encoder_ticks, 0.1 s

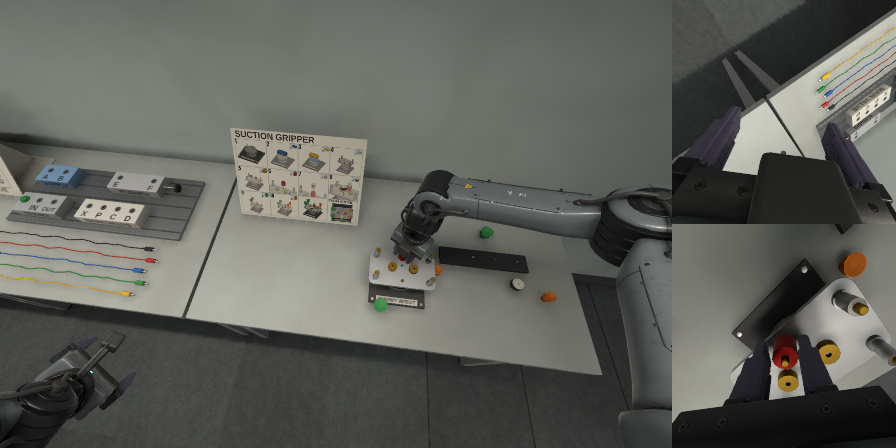R joints 81 44 -109 91 -65 -7 10, 481 -274 117, 0 0 -100, -80 -60 0, 33. L joints 121 91 -138 139 -70 -41 -104, 348 423 243, 41 24 -88, 73 49 47, 94. Torso joints 534. Base. Camera 224 -15 849, 47 -11 -87, -22 -98 0
2973,2543,806,3086,1309,1972,2166,33,3423,3079,473,3628,1246,1585,870,94,534,0,0,2048

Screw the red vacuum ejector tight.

3007,2532,751,3091,1339,1994,1865,33,3423,3080,473,3627,1247,1585,869,94,534,0,0,2048
